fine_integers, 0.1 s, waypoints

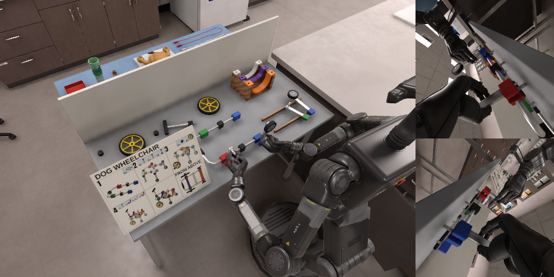R 405 128 103, 99 13 -1, -13 99 1, 14, tips 15 31 124, 25 60 126, 7 61 125, -10 43 56, -22 42 51. L 379 348 110, 99 10 -1, -10 99 0, 15, tips 15 -33 124, 24 -63 125, 6 -63 125, -10 -43 56, -22 -42 51. Base. Camera -160 791 1179, 51 -30 -81, -46 -89 3
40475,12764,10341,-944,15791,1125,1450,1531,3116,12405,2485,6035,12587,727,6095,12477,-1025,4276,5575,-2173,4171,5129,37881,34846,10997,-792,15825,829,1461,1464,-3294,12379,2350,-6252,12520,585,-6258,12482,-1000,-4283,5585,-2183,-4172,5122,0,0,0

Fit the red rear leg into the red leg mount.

40475,12764,10341,-987,15708,1030,29,1885,6018,11202,2105,4561,11999,557,4660,11850,-968,4159,5665,-2115,4110,5218,37973,35023,10997,-792,15821,833,22,1690,-6003,11275,2150,-4859,12022,530,-4951,11911,-1013,-4312,5569,-2146,-4171,5118,0,0,0
